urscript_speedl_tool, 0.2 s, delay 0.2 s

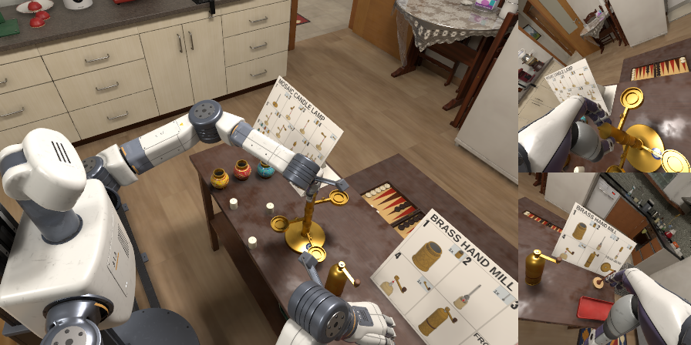R 188 733 258, 0 100 0, 98 0 21, 96, tips 15 -12 123, 21 106 124, 4 106 125, -13 107 122, -28 104 102. L 155 810 683, 0 100 0, -38 0 -92, 18, tips 16 -30 124, 24 -64 125, 6 -63 125, -10 -40 64, -21 -39 57. Base. Camera 1044, 0 72 69, 100 0 0

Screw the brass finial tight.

speedl(in_tool([0.000, 0.000, 0.000, 0.00, 0.00, 0.00]), a=5) # right
rq_move(0) # right
set_thumb([0.000, 0.000, 0.000]) # right
set_index([0.000, 0.000, 0.000]) # right
set_middle([0.000, 0.000, 0.000]) # right
set_ring([0.000, 0.000, 0.000]) # right
set_little([0.000, 0.000, 0.000]) # right
speedl(in_tool([0.000, 0.000, 0.000, 0.01, -0.02, 1.31]), a=5) # left
rq_move(246) # left
set_thumb([0.000, 0.000, 0.000]) # left
set_index([0.000, 0.000, 0.000]) # left
set_middle([0.000, 0.000, 0.000]) # left
set_ring([0.000, 0.000, -0.013]) # left
set_little([0.002, -0.003, -0.006]) # left
set_base([0.000, 0.000, 0.00])
